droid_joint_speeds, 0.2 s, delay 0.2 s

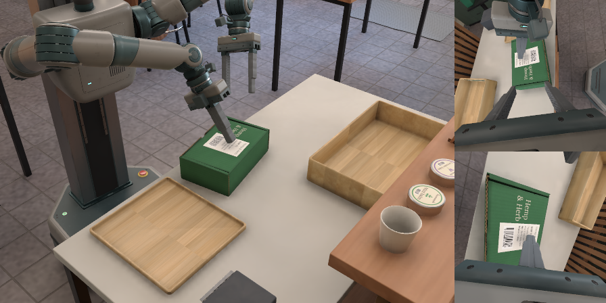R joints 118 8 -112 99 -98 59 -11, 666 87 107, 50 16 -85, 81 26 53, 0. L joints -40 124 52 126 -80 48 -9, 564 216 172, 43 -38 -82, -89 -34 -31, 77. Torso joints 550. Base. Camera 1516 -673 927, -60 53 -61, 66 75 -1

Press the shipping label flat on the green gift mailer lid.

[-0.06, 0.00, -0.03, 0.02, -0.09, -0.02, 0.07, 1.00, 0.00, 0.00, 0.00, 0.00, 0.00, 0.00, 0.00, 0.40, 0.000, 0.000, 0.000, 0.00]
